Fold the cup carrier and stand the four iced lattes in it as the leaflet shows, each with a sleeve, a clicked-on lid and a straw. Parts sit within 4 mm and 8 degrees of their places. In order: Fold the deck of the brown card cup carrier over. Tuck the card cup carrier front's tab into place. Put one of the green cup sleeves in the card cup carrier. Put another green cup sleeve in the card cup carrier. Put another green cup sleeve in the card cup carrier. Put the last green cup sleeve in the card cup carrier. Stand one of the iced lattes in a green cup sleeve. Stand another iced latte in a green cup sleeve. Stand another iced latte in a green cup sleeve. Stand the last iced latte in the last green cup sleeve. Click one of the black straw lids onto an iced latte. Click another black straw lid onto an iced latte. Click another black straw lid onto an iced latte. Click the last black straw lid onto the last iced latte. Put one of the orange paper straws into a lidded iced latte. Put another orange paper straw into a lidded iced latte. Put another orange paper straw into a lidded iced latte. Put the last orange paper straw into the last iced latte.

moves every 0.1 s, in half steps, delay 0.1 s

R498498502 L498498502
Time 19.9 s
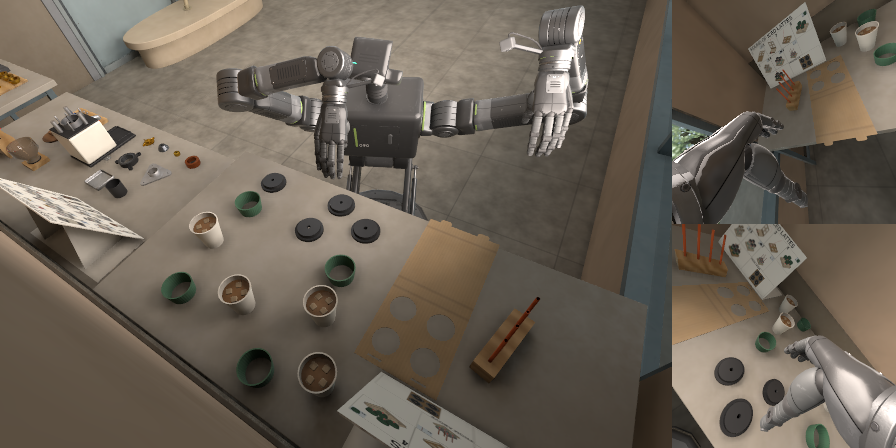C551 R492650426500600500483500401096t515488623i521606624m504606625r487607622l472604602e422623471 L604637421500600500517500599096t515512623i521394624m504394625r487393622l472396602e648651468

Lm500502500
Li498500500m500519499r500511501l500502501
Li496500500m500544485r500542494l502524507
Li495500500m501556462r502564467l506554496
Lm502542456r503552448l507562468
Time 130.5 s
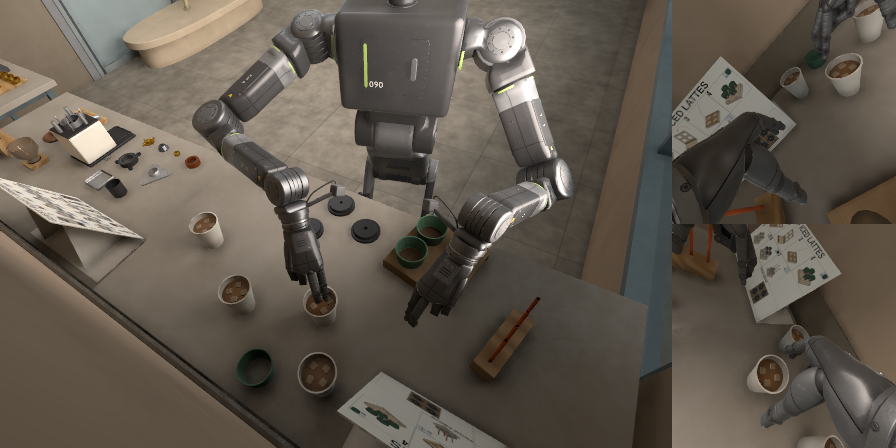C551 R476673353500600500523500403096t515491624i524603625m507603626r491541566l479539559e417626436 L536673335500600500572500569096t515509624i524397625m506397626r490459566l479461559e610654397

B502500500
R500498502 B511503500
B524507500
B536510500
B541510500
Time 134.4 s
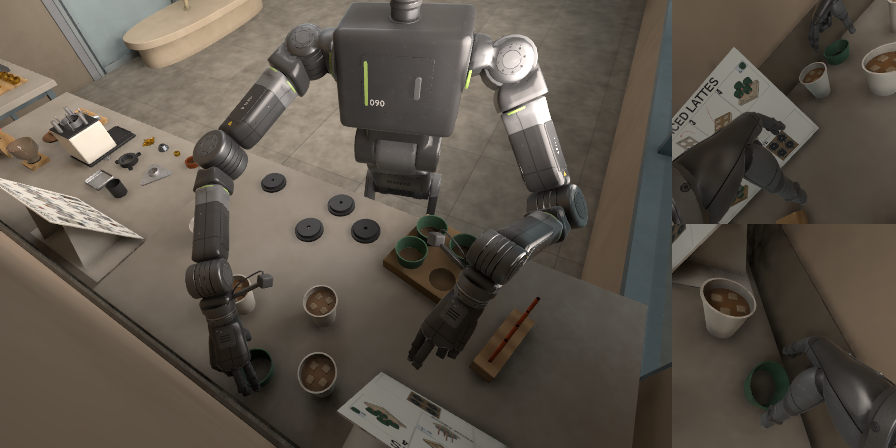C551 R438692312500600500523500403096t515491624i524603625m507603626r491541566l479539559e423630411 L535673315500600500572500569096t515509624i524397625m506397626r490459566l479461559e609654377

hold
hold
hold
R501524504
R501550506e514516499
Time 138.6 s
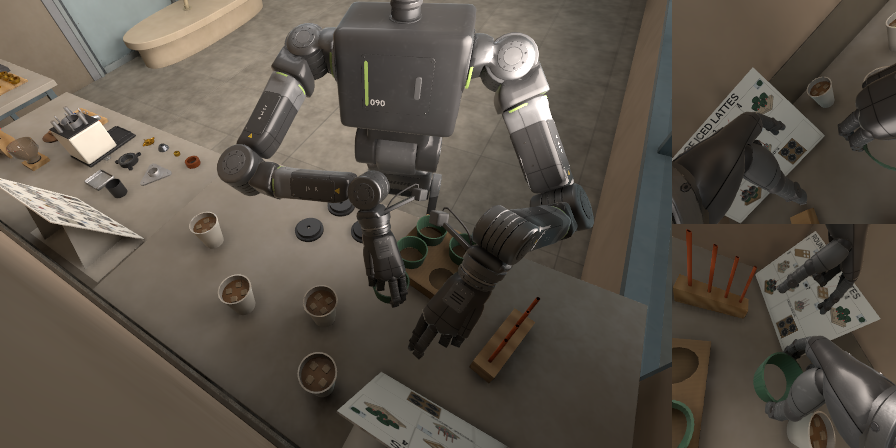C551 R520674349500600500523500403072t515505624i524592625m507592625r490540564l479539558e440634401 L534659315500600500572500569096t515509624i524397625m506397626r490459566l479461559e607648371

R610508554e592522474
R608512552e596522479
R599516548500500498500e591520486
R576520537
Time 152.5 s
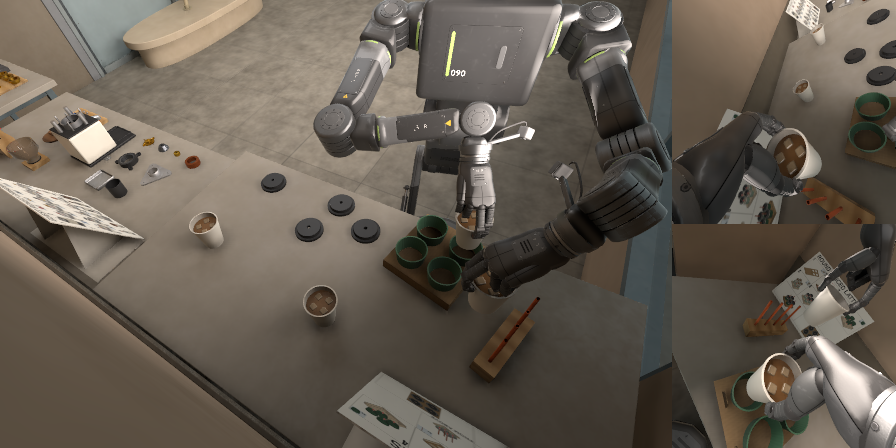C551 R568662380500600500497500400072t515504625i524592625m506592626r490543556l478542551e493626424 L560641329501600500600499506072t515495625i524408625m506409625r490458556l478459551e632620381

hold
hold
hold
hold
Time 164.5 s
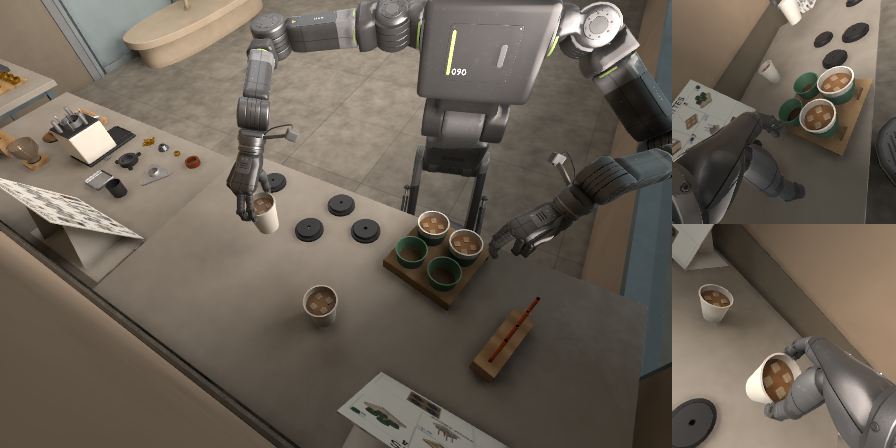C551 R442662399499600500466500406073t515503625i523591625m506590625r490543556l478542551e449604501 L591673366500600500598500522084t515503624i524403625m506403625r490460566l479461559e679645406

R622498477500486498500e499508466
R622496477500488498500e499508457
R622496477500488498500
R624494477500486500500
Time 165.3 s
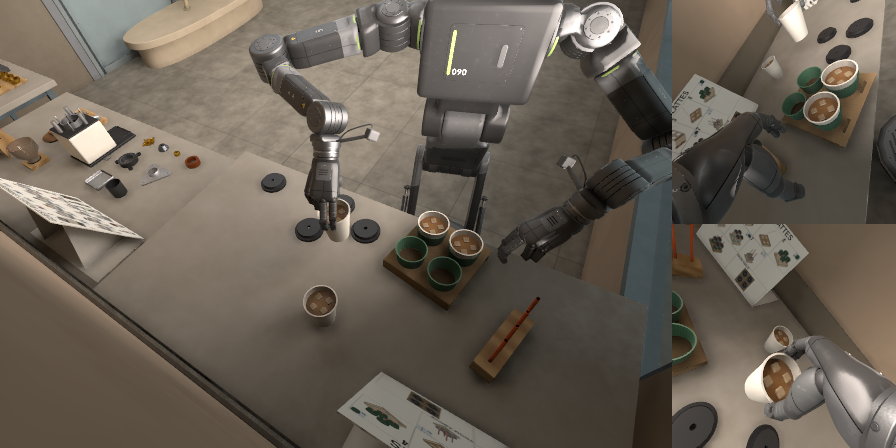C551 R489662390500600500483500401073t515503625i523591625m506590625r490543556l478542551e449610483 L594673364500600500597500523084t515503624i524403625m506403625r490460566l479461559e681644407

R622496479500488500500 L502498502
R622496477500488500500
R622496477500488498500
R614496479500490498500
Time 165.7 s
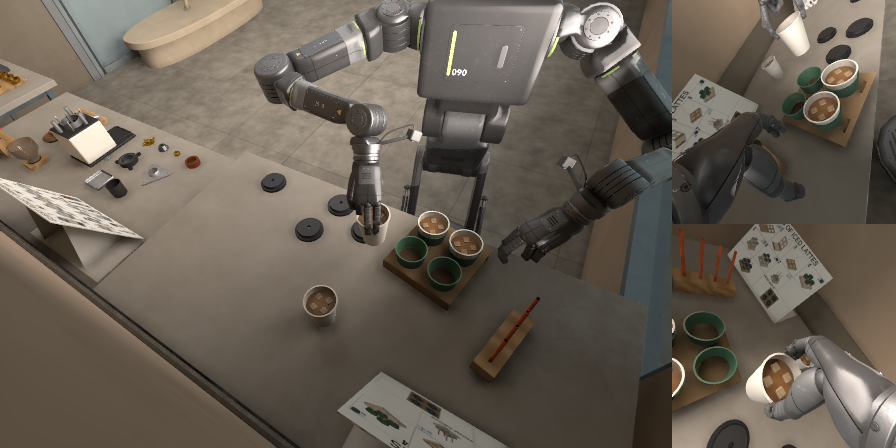C551 R513662385500600500491500400073t515503625i523591625m506590625r490543556l478542551e454614465 L594673364500600500597500523084t515503624i524403625m506403625r490460566l479461559e681644407

R601496484500492500500
R581498488500494500500e543510433 L500498502
R563496490e535504447
R538496494500498500500e522500469
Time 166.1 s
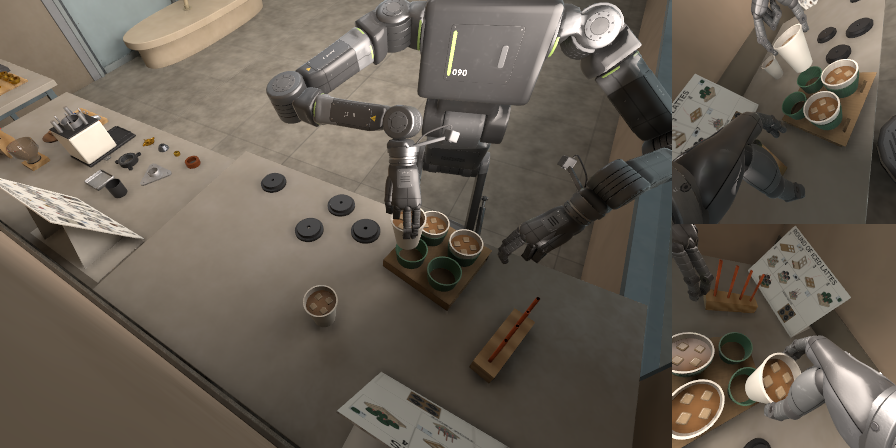C551 R532662382500600500496500400073t515503625i523591625m506590625r490543556l478542551e463618449 L594673363500600500597500523084t515503624i524403625m506403625r490460566l479461559e681644407

hold
hold
hold
hold
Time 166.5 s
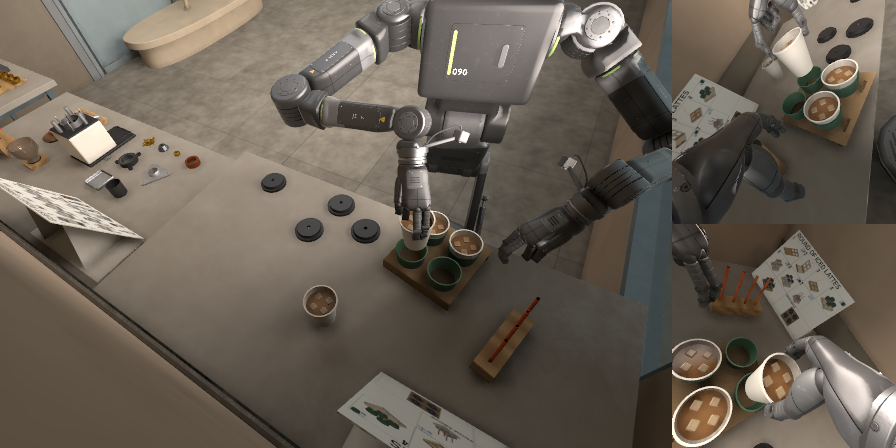C551 R535662381500600500497500400073t515503625i523591625m506590625r490543556l478542551e466618444 L594674363500600500597500523084t515503624i524403625m506403625r490460566l479461559e681644407

hold
hold
hold
hold
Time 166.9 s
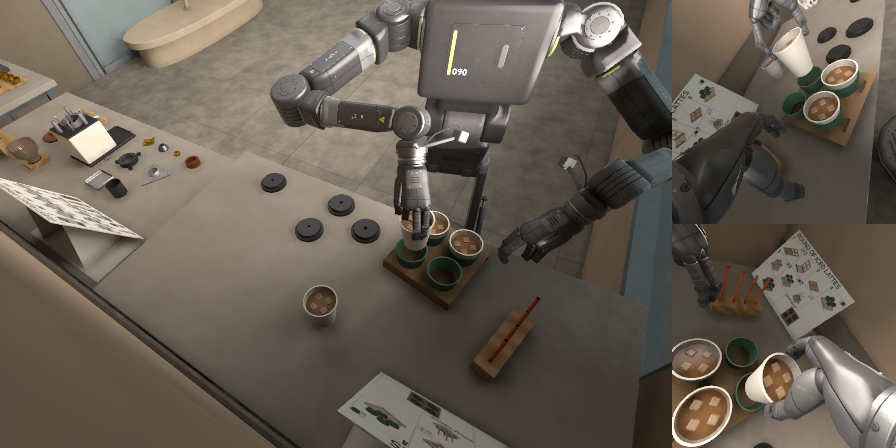C551 R535662381500600500497500400073t515503625i523591625m506590625r490543556l478542551e466618445 L594674363500600500597500523084t515503624i524403625m506403625r490460566l479461559e681644407

R497498503 L497498503
hold
hold
hold
R497524505
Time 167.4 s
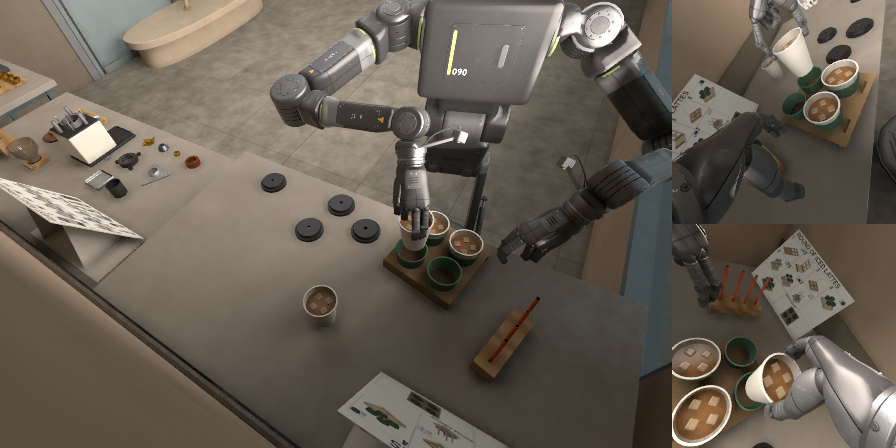C551 R534662381500600500497500400073t515503625i523591625m506590625r490543556l478542551e466618445 L593674364500600500597500523084t515503624i524403625m506403625r490460566l479461559e681644407

R493554506498498500500
R493582506
R495588503
R498586502e508538510
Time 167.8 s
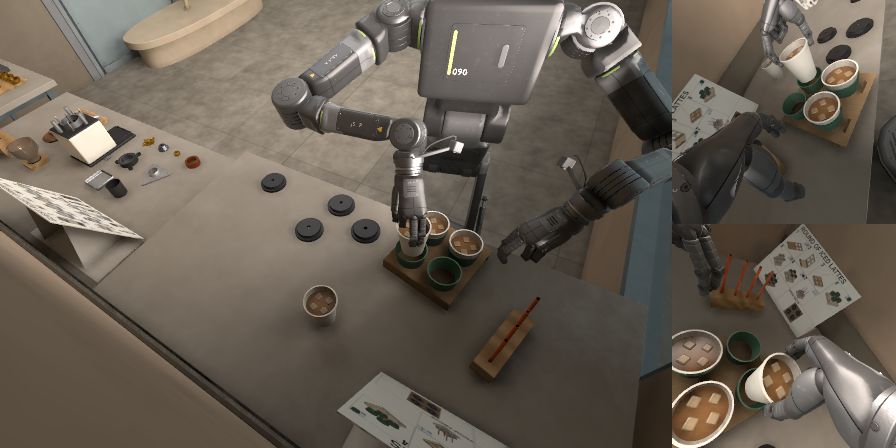C551 R533671381500600500498500400073t515503625i523591625m506590625r490543556l478542551e466623447 L593674364500600500597500523084t515503624i524403625m506403625r490460566l479461559e681644407

R500574502e508532508
R500552502e507522505
R501536504t500507500i500495500
R500518502t500502500i500498500m500499500
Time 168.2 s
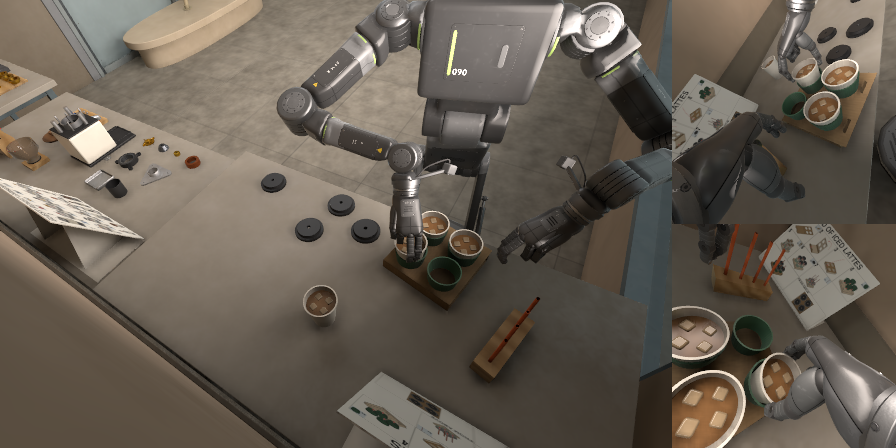C551 R533687381500600500498500400073t515503625i523591625m506590625r490543556l478542551e467630449 L593674363500600500597500523084t515503624i524403625m506403625r490460566l479461559e681644407

Rt500499500i500501500m500501500
Rt500499500i500502500m500502500
Rt500498500i500502500m500503500
Rt500498500i500503500m500503500
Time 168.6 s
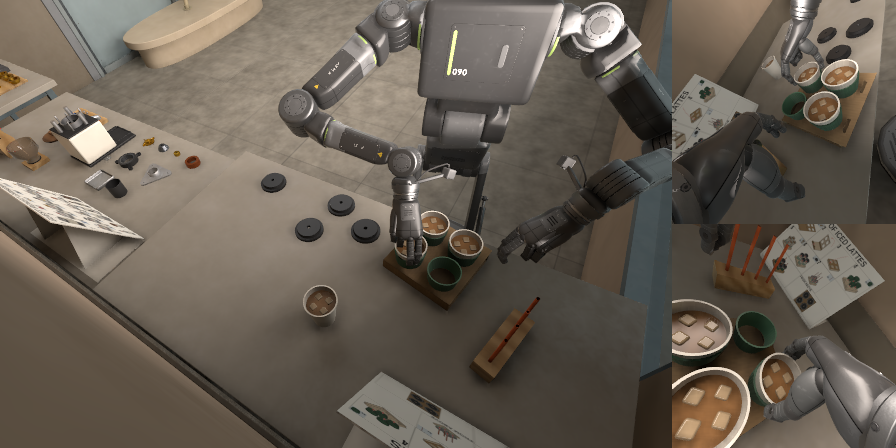C551 R533689381500600500498500400076t515501625i524592625m506591625r490543556l478542551e468631449 L594674364500600500597500523084t515503624i524403625m506403625r490460566l479461559e681644407

Rt500494500i500507500m500507500r500499501l500499501
Rt500493500i500507500m500507500r500500503
Rr500499504l501498505
Rt500498500r500497504l501499504
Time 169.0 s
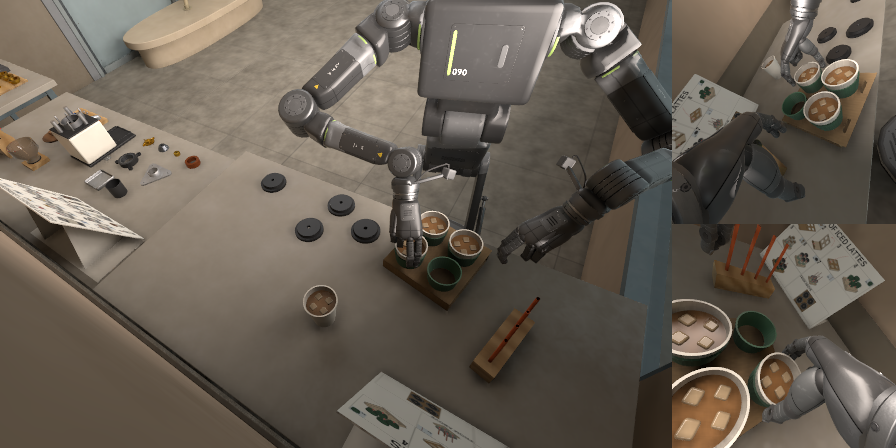C551 R533689381500600500498500400088t515495625i524599625m506598625r490542557l478541551e467631449 L593674363500600500597500523084t515503624i524403625m506403625r490460566l479461559e681644407

R498494502r500498506
R498472502l500500505
R498452500t500497499i500503500m500503500
R488448492r500500502l500499503
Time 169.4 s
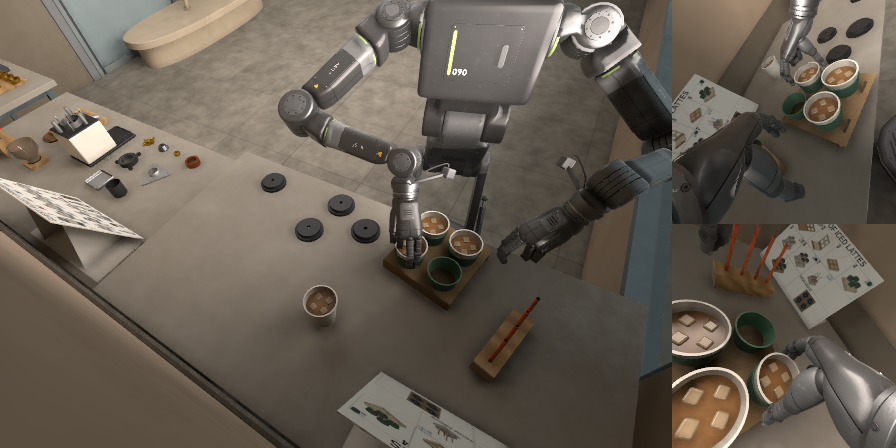C551 R533688381500600500498500400092t515493625i524600625m506600625r490540564l479540556e467630449 L593674363500600500597500523084t515503624i524403625m506403625r490460566l479461559e681644407

R469460482m500503500
R441472466t500499500r500500501
R417480451
R403490441e477468517
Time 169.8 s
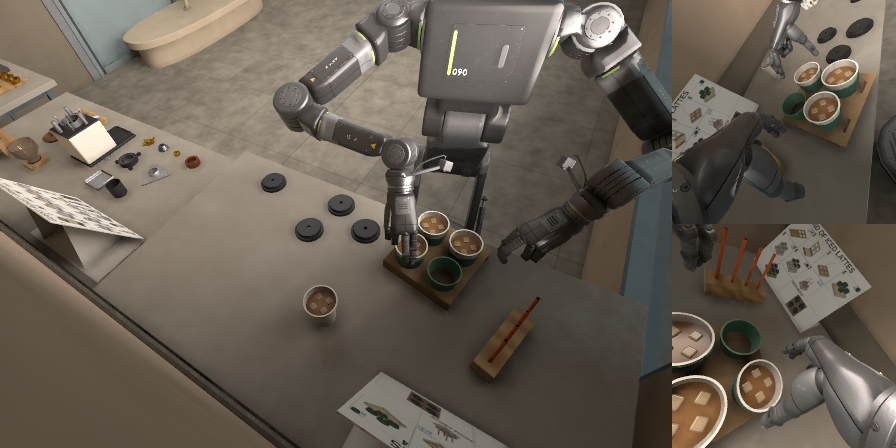C551 R528680378500600500498500400096t515490624i524604625m507603625r490540565l478539559e465625450 L594674364500600500597500523084t515503624i524403625m506403625r490460566l479461559e681644407

R396492437
R396494437
R396496437
R396498435
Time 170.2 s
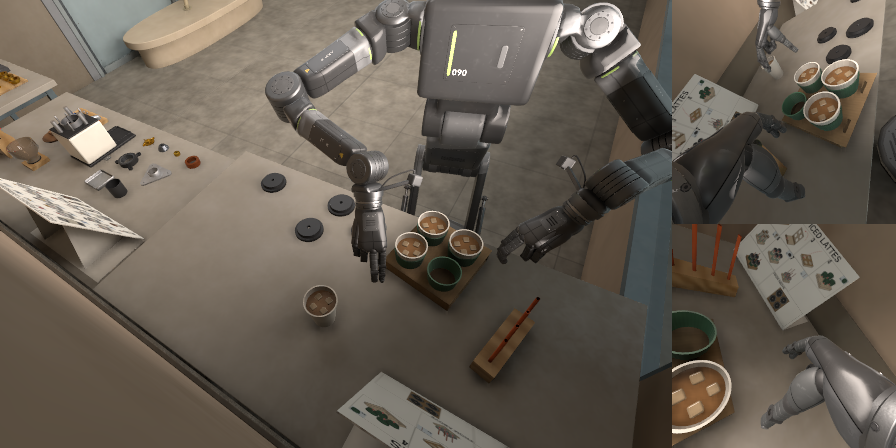C551 R508678365500600500498500400096t515490624i524604625m506603625r490540566l478539559e461620453 L593674363500600500597500523084t515503624i524403625m506403625r490460566l479461559e681644407

R396498437
R398498438
R406498443
R426500453e517494474
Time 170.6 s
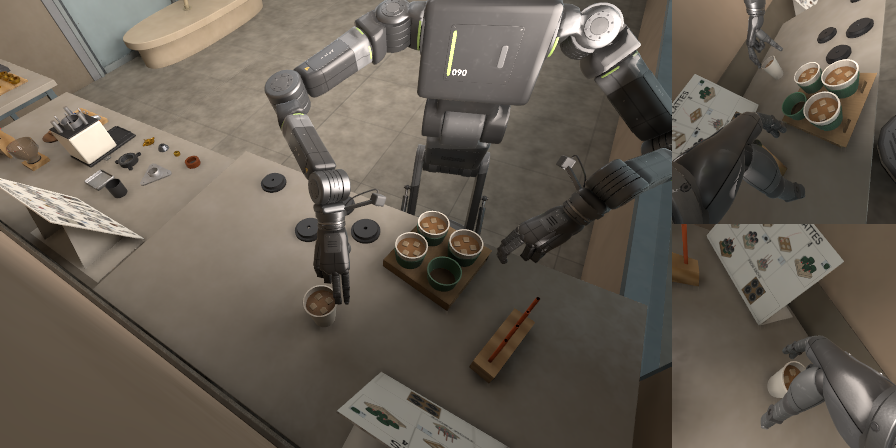C551 R488678353500600500498500400096t515490624i524604625m506603625r490540566l478539559e462619451 L593674364500600500597500523084t515503624i524403625m506403625r490460566l479461559e681644407

R446500467
R472500484
hold
hold
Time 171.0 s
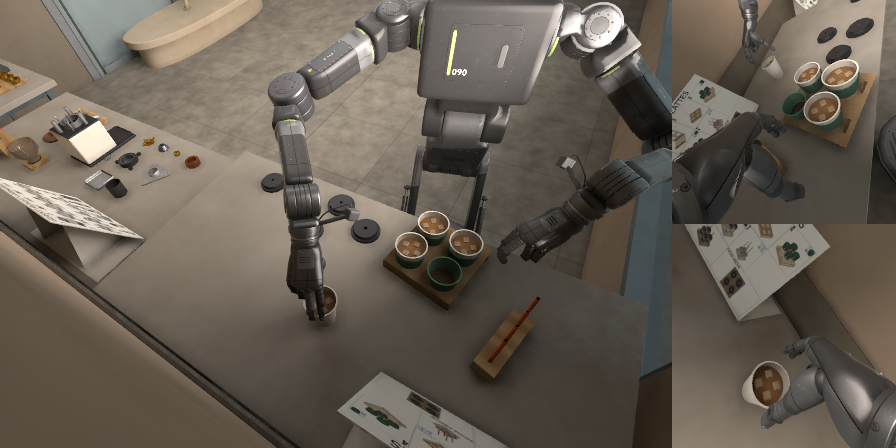C551 R476679345500600500498500400096t515490624i524604625m506603625r490540566l478539559e465618446 L593674363500600500597500523084t515503624i524403625m506403625r490460566l479461559e681644407

hold
hold
R500524502500502500500
R502546500
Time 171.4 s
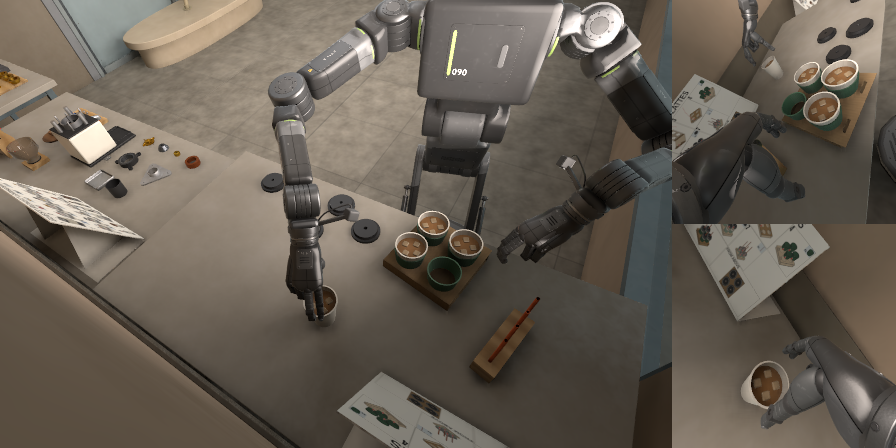C551 R476679345500600500498500400096t515490624i524604625m506603625r490540566l478539559e465618446 L593674364500600500597500523084t515503624i524403625m506403625r490460566l479461559e681644407

R502556502
R500542500
R500524502
hold
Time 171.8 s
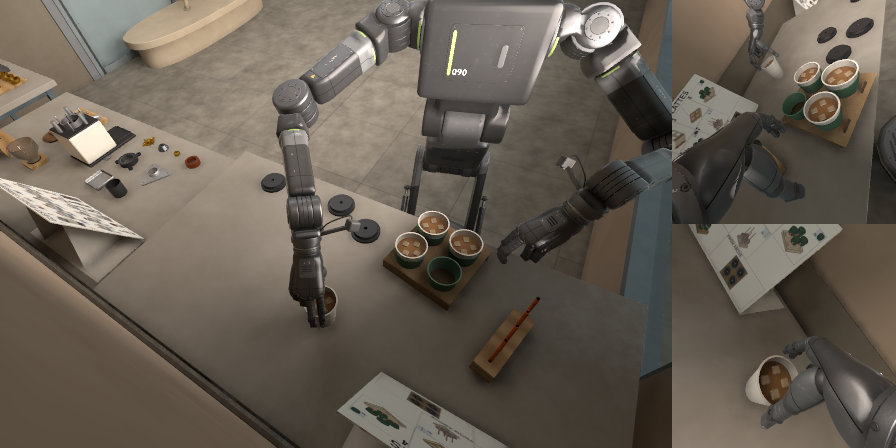C551 R476688345500600500497500400096t515490624i524604625m506603625r490540566l478539559e467622445 L593674363500600500597500523084t515503624i524403625m506403625r490460566l479461559e681644407

hold
Rt500504501i500497501m500497500
Rt500509500i500492500m500492500
Rt500512500i500489500m500488500
Ri500490499m500489500
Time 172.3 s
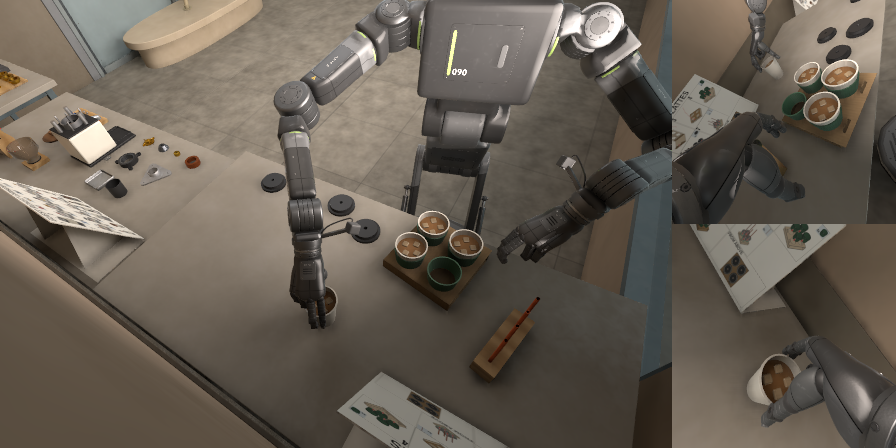C551 R476689345500600500497500400091t515494625i524600626m506600625r490540566l478539559e467623445 L593674364500600500597500523084t515503624i524403625m506403625r490460566l479461559e681644407

Rt500496500i500497500m500495500
Rt500501500m499500500
Rt500507501i500498501m500499500r500500499
Rt500515500i500496500m500497500r500500497l501501498
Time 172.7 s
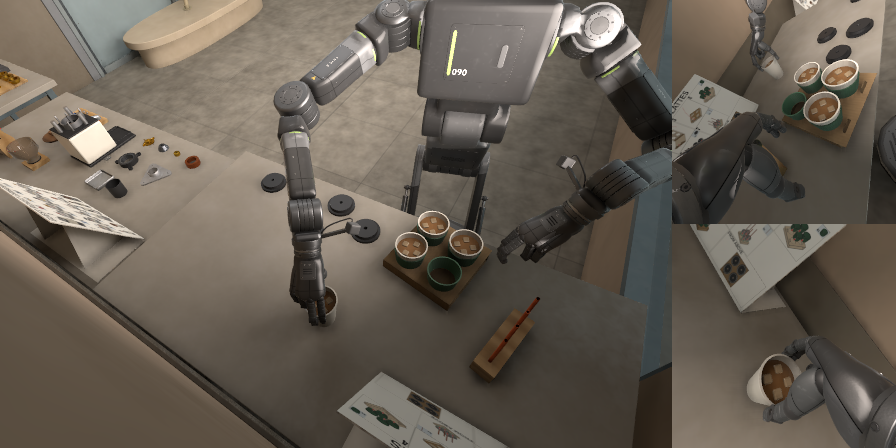C551 R476689345500600500497500400079t515497625i524592626m506591625r490540566l478539559e467623445 L593674364500600500597500523084t515503624i524403625m506403625r490460566l479461559e681644407

Rt500514500i500495500m500495500
Rt501511500i499494500r500500497l501501497
R502494502i499493500m500494499r500500497
R502474502l500500498
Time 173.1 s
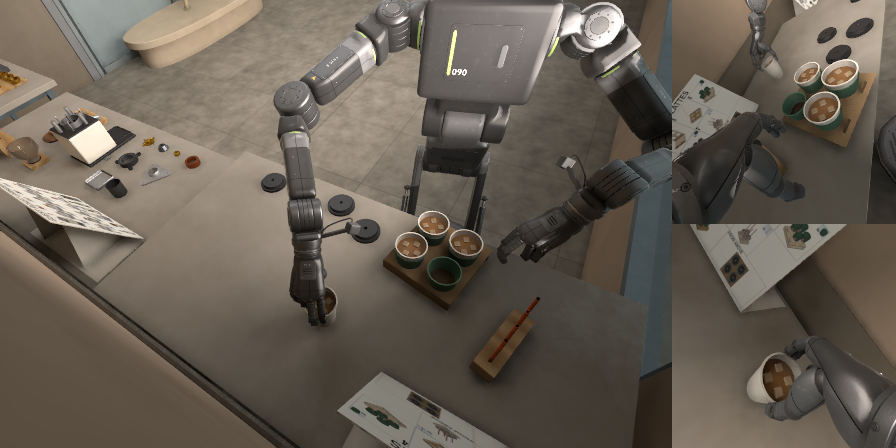C551 R476690345500600500497500400072t515504625i524592625m506591625r490540563l479540557e467623445 L593674364500600500597500523084t515503624i524403625m506403625r490460566l479461559e681644407

R503452503t500510500r500500497l500500498
R513426505
R529412510r500501497l500501498e484458501
R552412515
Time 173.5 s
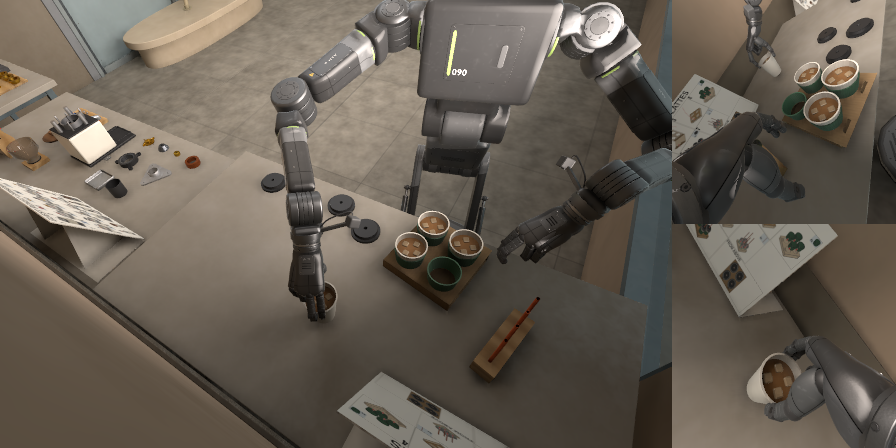C551 R477682345500600500497500400072t515503624i523591625m506590625r490540560l479540554e465620446 L593674363500600500597500523084t515503624i524403625m506403625r490460566l479461559e681644407

R574422519t500510500m500496500r500501498l500501498
R593440525502500500500t500509500i500495500r499501498l500501498
R602452527t500508500i500496500m500497500
R606466528t500507501i500497501r499501499
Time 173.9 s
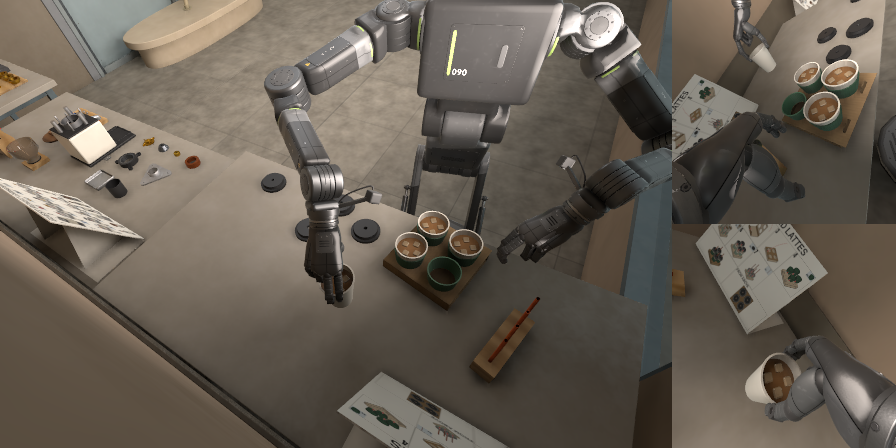C551 R490668348500600500497500400072t515504624i524591625m506590625r490541557l478541552e463613447 L593674364500600500597500523084t515503624i524403625m506403625r490460566l479461559e681644407

R608474527t500505501i500498501m500498500r500501500e515492476
R611482529t500503501m500499500r500501501l501500501e520496471
R611488529t501507500i499495500m500497500e527502465
R611492529t501511500i499493500m500495500e533508462
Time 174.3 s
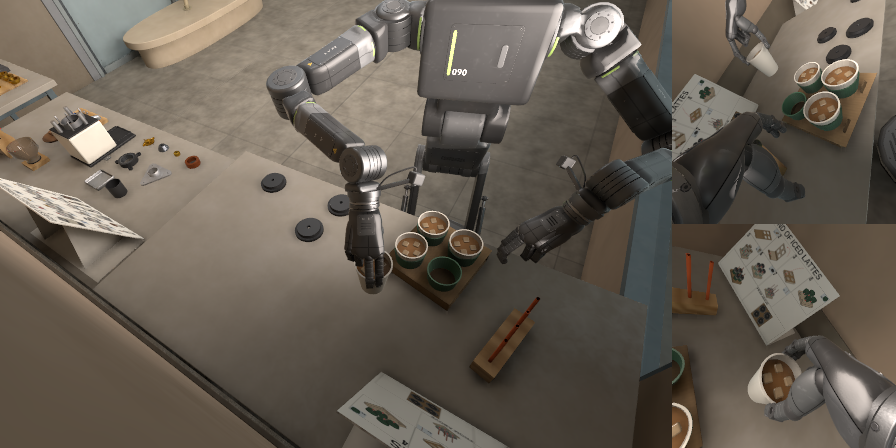C551 R510663353500600500497500400074t515503625i524592626m506591625r490542557l478542552e466612443 L593674364500600500597500523084t515503624i524403625m506403625r490460566l479461559e681644407

R611494529r500500499l500500499e536504459
R609496529t500512500i500493500m500494499e543508456
R605496530e547506455
R596498528r500501499e546508459
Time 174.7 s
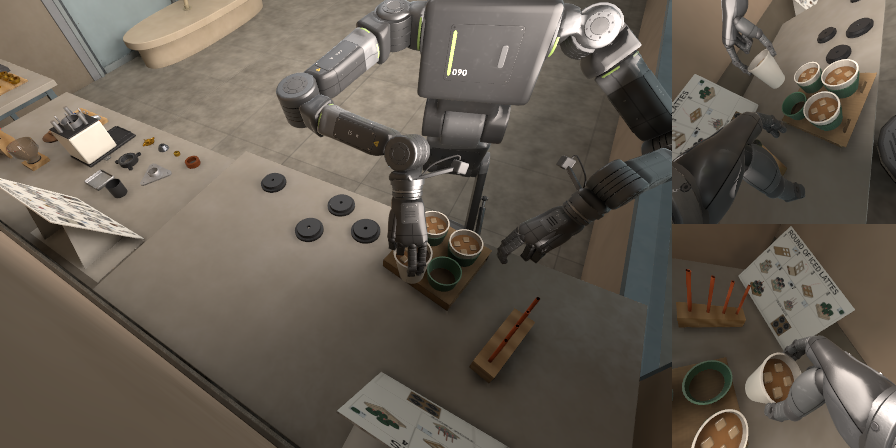C551 R532662359500600500497500400072t515504624i524591625m506590625r490542557l478542552e472613435 L593674363500600500597500523084t515503624i524403625m506403625r490460566l479461559e681644407

R585498524t500510501i499495501m500495500e545502461
R565498518t500508500m500497500e540504469
R546496514t500507500i499496500
R524496509t500510500i500494500m500495500
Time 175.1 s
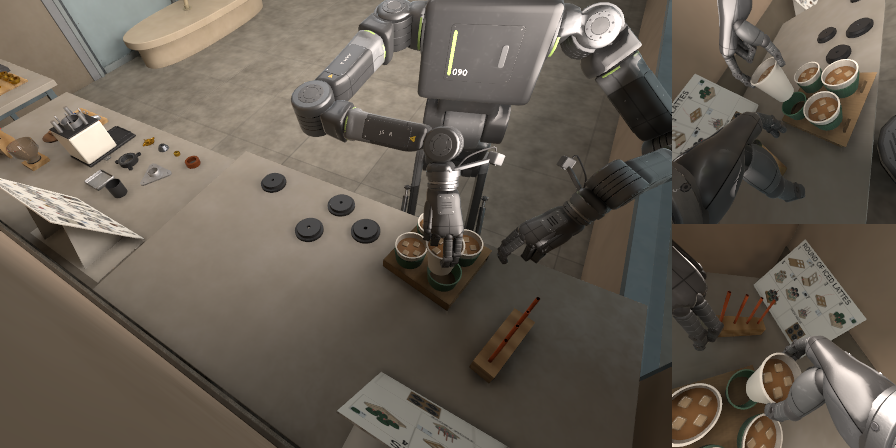C551 R549662363500600500497500400072t515503624i524591626m506590625r490543556l478542551e481615428 L594674363500600500597500523084t515503624i524403625m506403625r490460566l479461559e681644407

Rt500511500i500493500
Ri500494501
Rt500508501i500496501m500497500
Rt500506501i499497501
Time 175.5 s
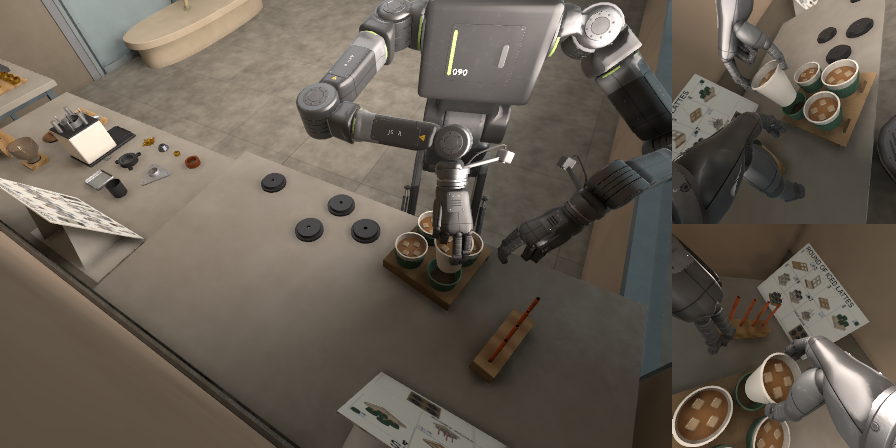C551 R552662364500600500497500400072t515504624i524591625m506590625r490543556l478542551e483615427 L594674363500600500597500523084t515503624i524403625m506403625r490460566l479461559e681644407

Ri499496500r500499501l500500501
Rt501510500i499493500m500495499
R498510502t501512500m500494499
R497538503r500501499l501500499
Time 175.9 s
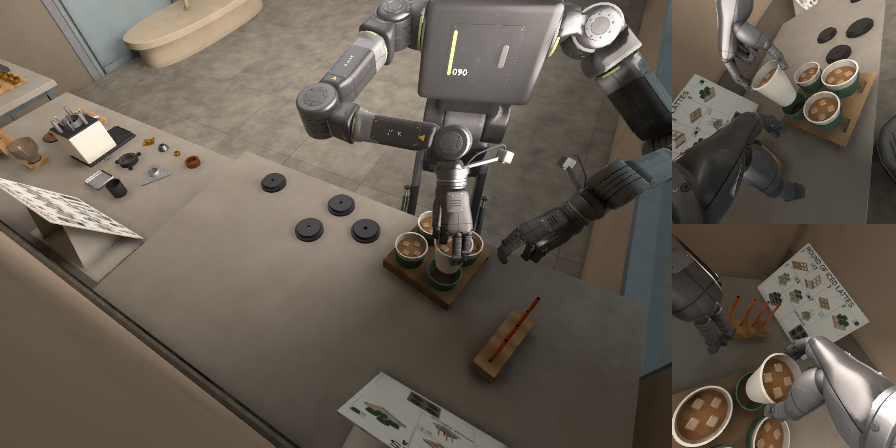C551 R552662364500600500497500400073t515503625i524591625m506590625r490542557l478542552e483615427 L594674363500600500597500523084t515503624i524403625m506403625r490460566l479461559e681644407

R495568505
R497586505
R498588502e506544511
R498578502e508536508
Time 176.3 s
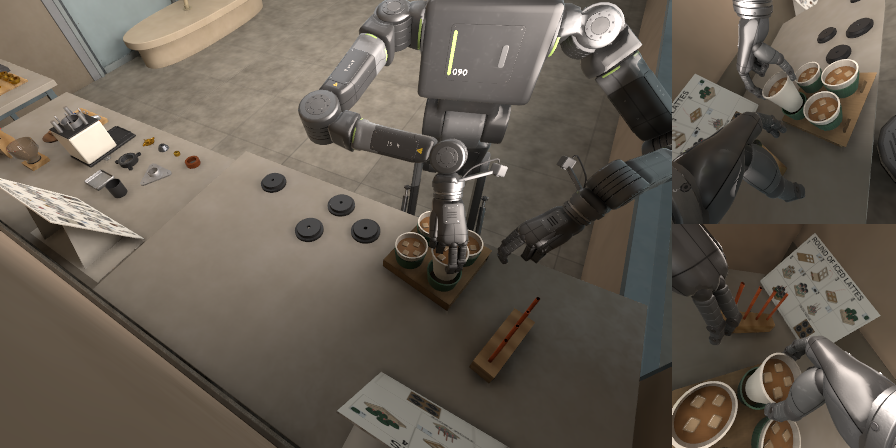C551 R552674364500600500497501400072t515503624i524591625m506590625r490543556l479542551e483622428 L594674363500600500597500523084t515503624i524403625m506403625r490460566l479461559e681644407

R498560502498500500500t500510501m500496500e508528507
R499542504e505522505
R500526502t500505500i500497500m500498500
Rt500501500i500500501m500499500
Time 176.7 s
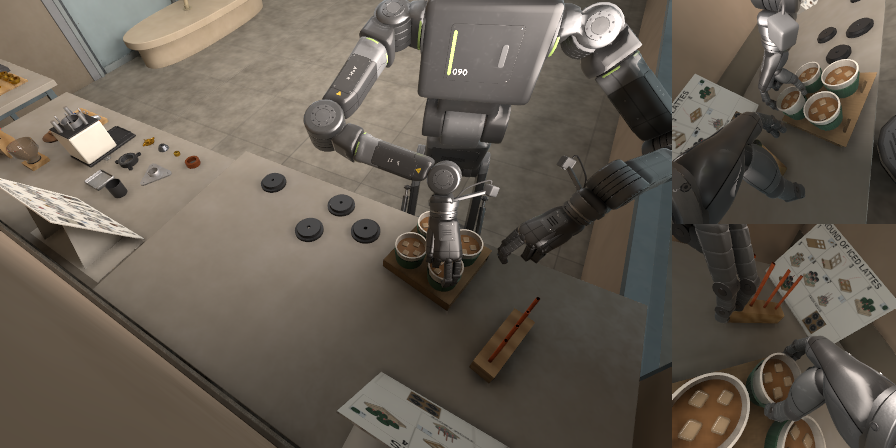C551 R552687364500600500497500400072t515503625i524591625m506590625r490543556l479542551e485628430 L594674363500600500597500523084t515503624i524403625m506403625r490460566l479461559e681644407

R498500502t500499500i500501500m500501500
Rt500499500i500502500m500502500
Rt500499500i500502500m500503500
Rt500498500i500503500m500503500
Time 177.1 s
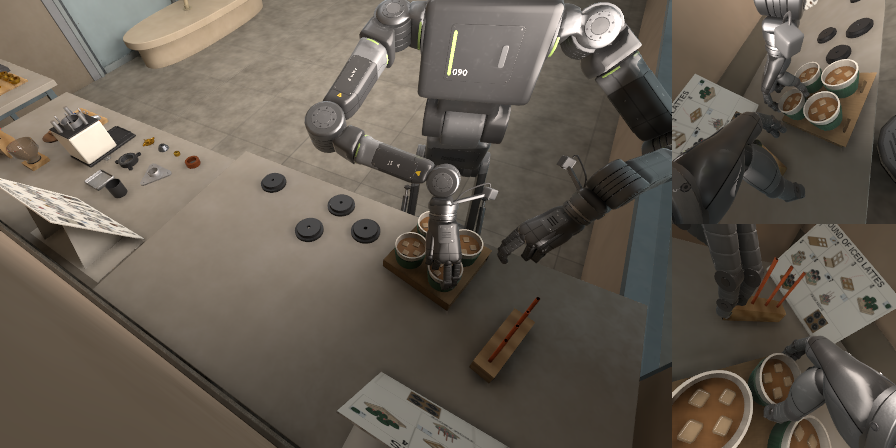C551 R552689364500600500497500400076t515501624i524592626m506591625r490543556l479542551e485629430 L594674364500600500597500523084t515503624i524403625m506403625r490460566l479461559e681644407

Rt500492500i500508500m500508500r500498504l500500502
Rt500491500i500506500r500499503l500499503
Rr500498507l501498506
Rt500499500
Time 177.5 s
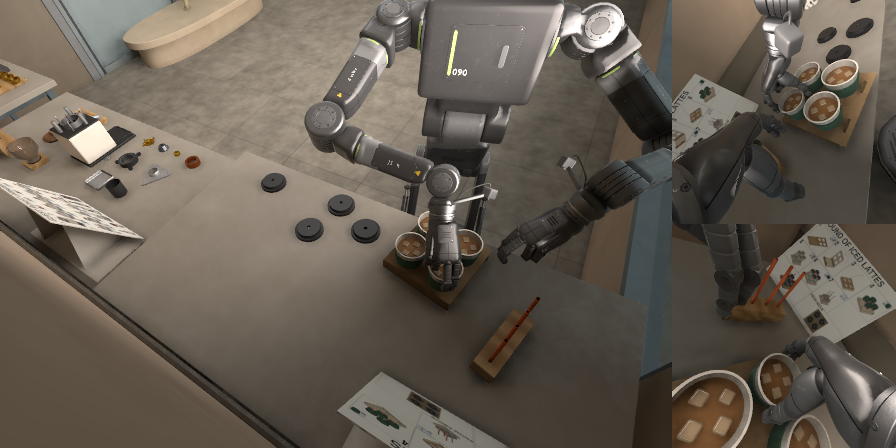C551 R552689364500600500497500400091t515494624i524600626m506598625r490542558l478541553e485629430 L594674363500600500597500523084t515503624i524403625m506403625r490460566l479461559e681644407

R500486502r500500504l500500503
R500464502t500502500r500500502l500500502
R493450506t500505500i500496500m500497500r500499503l500499503
R480456513500498500500t500504501i500498500r500499502l500499502
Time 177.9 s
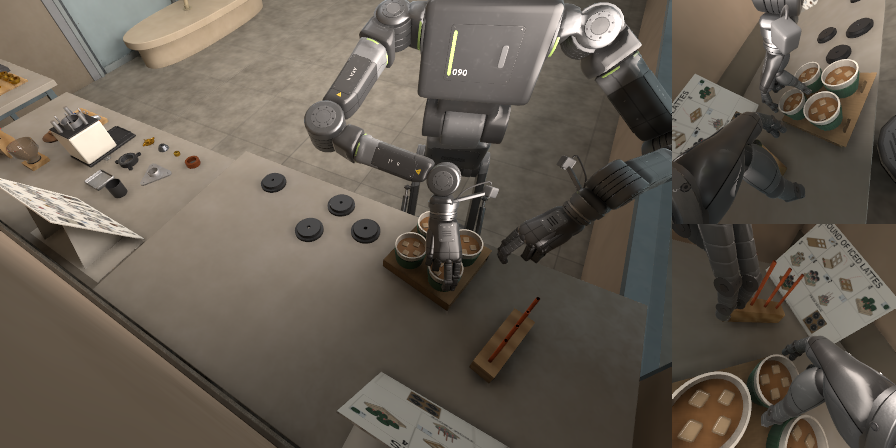C551 R552686364500600500497500400092t515493624i524600626m506600625r490541564l479540557e485628430 L594674363500600500597500523084t515503624i524403625m506403625r490460566l479461559e681644407

R459468526500496500500t500502500m500498500
R433478541500496500500t500502500e437478547
R413486552500494500500t500506500i500498500m500497500r500500499l500500499e422478566
R400490559500492500500t500499500i500501500m500499500r500500501l501500500e416474582
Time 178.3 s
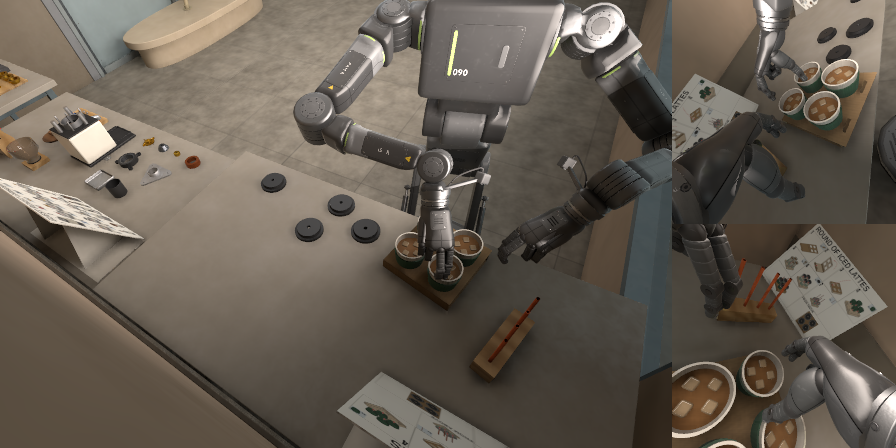C551 R545680368500600500499500400086t515497625i524598626m506597625r490540566l478539559e477624434 L594674363500600500597500523084t515503624i524403625m506403625r490460566l479461559e681644407

R397494562500492500500t500503500i500497500m500497500r499500500e418476594
R397494562500492500500t500498500i500499500m500501500r500500501l500500501e427474598
R397496562502492500500e433472605
R399496561502492500500e442466607
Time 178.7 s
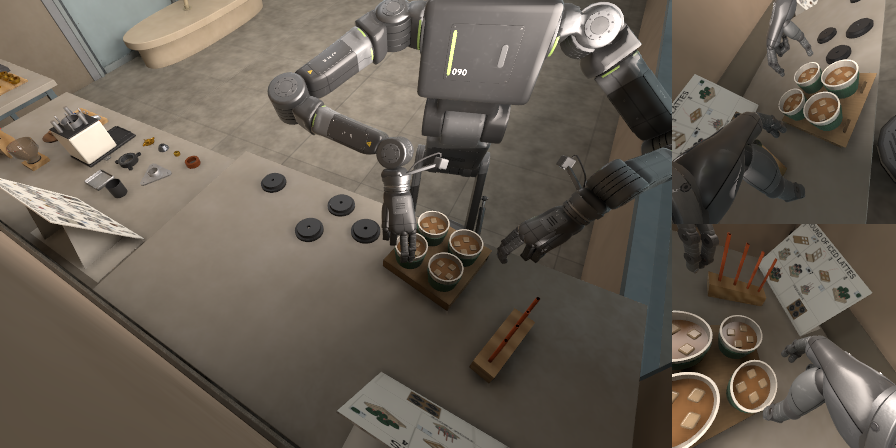C551 R525678379500600499504499400081t515500625i524596626m506595625r490540566l479539559e461619452 L593674364500600500597500523084t515503624i524403625m506403625r490460566l479461559e681644407

R399498561500492500500
R399500561500490500500
R397502562500490500500
R399502561500492500500
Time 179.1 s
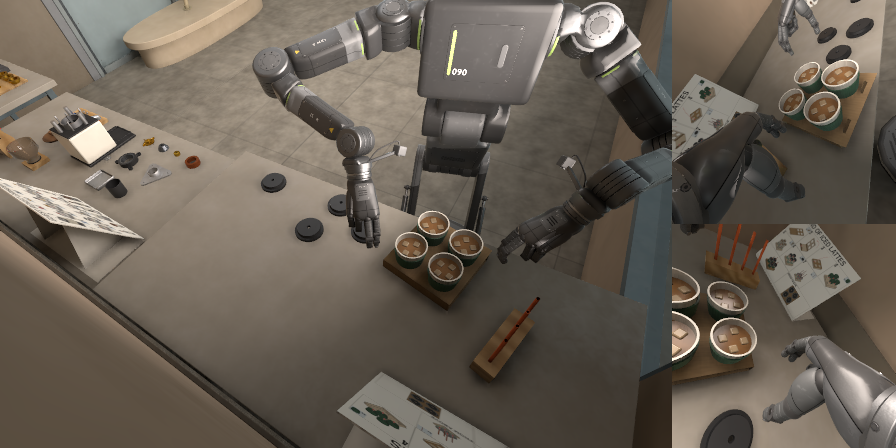C551 R505678391500600499510499401084t515498625i524596626m506596625r490540566l478539560e451613473 L593673364500600500597500523084t515503624i524403625m506403625r490460566l479461559e681644407

R399506561500492500500
R401510561502492500500
R400518559502492500500
R400526559500492500500
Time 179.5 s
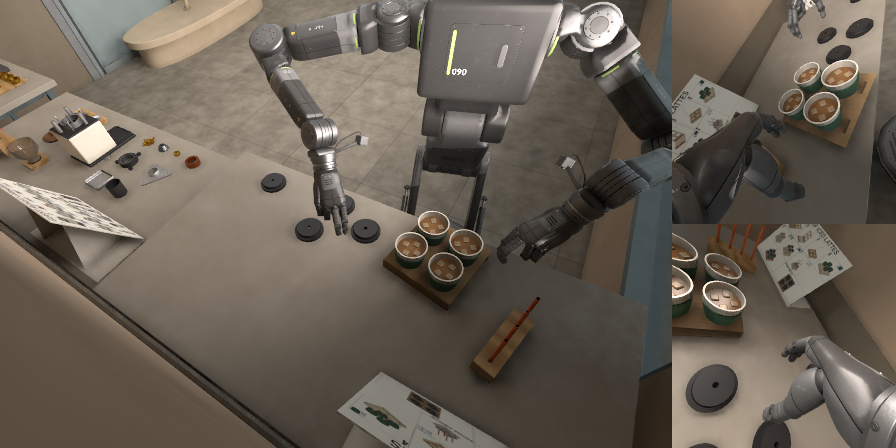C551 R486680403500600500516500401084t515498625i524596626m506596625r490540566l478539560e449607494 L593673364500600500597500523084t515503624i524403625m506403625r490460566l479461559e681644407

R407540553500492500500
R420554546500492502500
R442560533500494502500
R466556522500494502500
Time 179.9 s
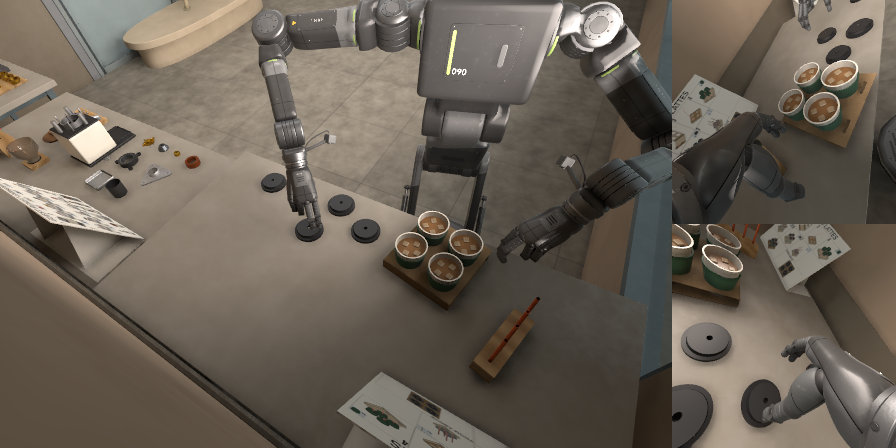C551 R467687413501600500521500402084t515498625i524596626m506596625r490540566l478539560e449604505 L593673364500600500597500523084t515503624i524403625m506403625r490460566l479461559e681644407

R488540509
R498518502
hold
hold
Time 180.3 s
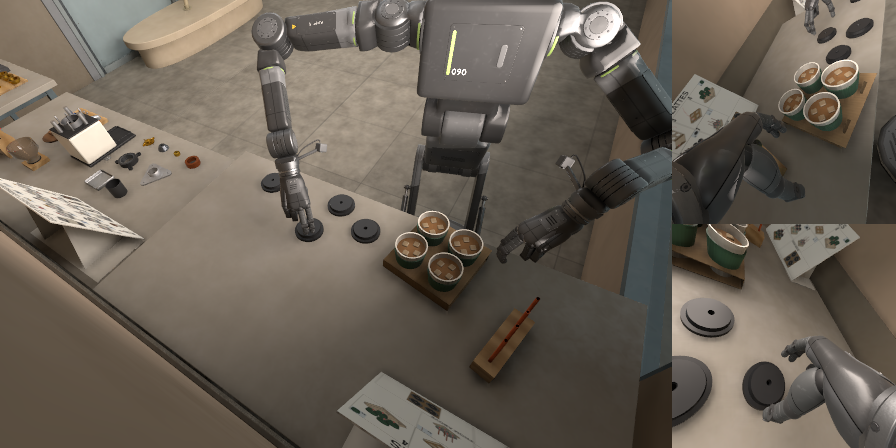C551 R463696416500600500523500403084t515498625i524596626m506596625r490540566l478539560e449605504 L593673364500600500597500523084t515503624i524403625m506403625r490460566l479461559e681644407

hold
hold
R504496499
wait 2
R504498499
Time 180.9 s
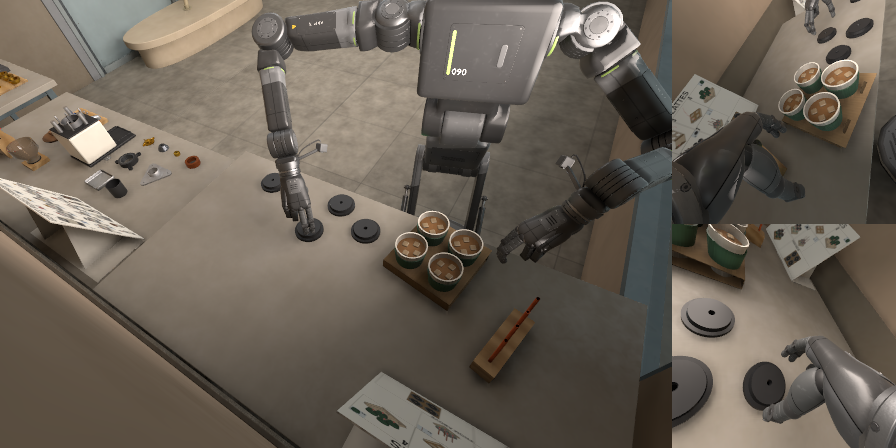C551 R463696416500600500523500403084t515498625i524596626m506596625r490540566l478539560e449605504 L593673364500600500597500523084t515503624i524403625m506403625r490460566l479461559e681644407

hold
R502498500
R500502500
R502522500
